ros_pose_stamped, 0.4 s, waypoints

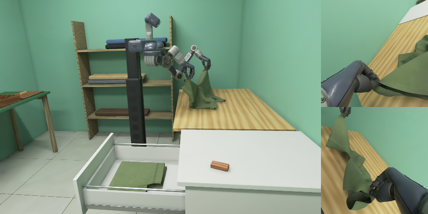R 352 -136 454, 4 2 -100, 94 35 5, 0, tips 15 39 125, 21 52 126, 3 51 126, -12 47 122, -28 49 109. L 522 333 452, 12 -7 -99, -88 46 -14, 0, tips 13 -44 125, 22 -52 126, 4 -53 126, -12 -47 122, -28 -49 109. Base. Camera 350 -1801 747, -13 94 -30, 99 12 -4
right_pose: {position: {x: 0.3519, y: -0.1364, z: 0.4541}, orientation: {x: 0.571, y: 0.820, z: 0.020, w: 0.013}}
right_gripper: {position: 0.0000}
right_thumb: {thumb_x: 0.0148, thumb_y: 0.0386, thumb_z: 0.1250}
right_index: {index_x: 0.0206, index_y: 0.0521, index_z: 0.1260}
right_middle: {middle_x: 0.0030, middle_y: 0.0507, middle_z: 0.1260}
right_ring: {ring_x: -0.0124, ring_y: 0.0472, ring_z: 0.1220}
right_little: {little_x: -0.0281, little_y: 0.0492, little_z: 0.1093}
left_pose: {position: {x: 0.5217, y: 0.3331, z: 0.4519}, orientation: {x: -0.517, y: 0.853, z: -0.061, w: 0.035}}
left_gripper: {position: 0.0000}
left_thumb: {thumb_x: 0.0134, thumb_y: -0.0435, thumb_z: 0.1249}
left_index: {index_x: 0.0219, index_y: -0.0515, index_z: 0.1260}
left_middle: {middle_x: 0.0038, middle_y: -0.0530, middle_z: 0.1265}
left_ring: {ring_x: -0.0123, ring_y: -0.0473, ring_z: 0.1220}
left_little: {little_x: -0.0278, little_y: -0.0490, little_z: 0.1091}
base: {forward: 0.0000, left: 0.0000, turn_left: 0.000}

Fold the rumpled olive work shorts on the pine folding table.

right_pose: {position: {x: 0.3519, y: -0.1373, z: 0.4538}, orientation: {x: 0.571, y: 0.821, z: 0.020, w: 0.013}}
right_thumb: {thumb_x: 0.0194, thumb_y: 0.0723, thumb_z: 0.1085}
right_index: {index_x: 0.0193, index_y: 0.0327, index_z: 0.1169}
right_middle: {middle_x: 0.0047, middle_y: 0.0400, middle_z: 0.1201}
right_ring: {ring_x: -0.0124, ring_y: 0.0471, ring_z: 0.1220}
right_little: {little_x: -0.0280, little_y: 0.0492, little_z: 0.1093}
left_pose: {position: {x: 0.5225, y: 0.3328, z: 0.4531}, orientation: {x: -0.517, y: 0.853, z: -0.061, w: 0.036}}
left_thumb: {thumb_x: 0.0190, thumb_y: -0.0763, thumb_z: 0.1087}
left_index: {index_x: 0.0190, index_y: -0.0321, index_z: 0.1172}
left_middle: {middle_x: 0.0048, middle_y: -0.0414, middle_z: 0.1205}
left_ring: {ring_x: -0.0123, ring_y: -0.0477, ring_z: 0.1220}
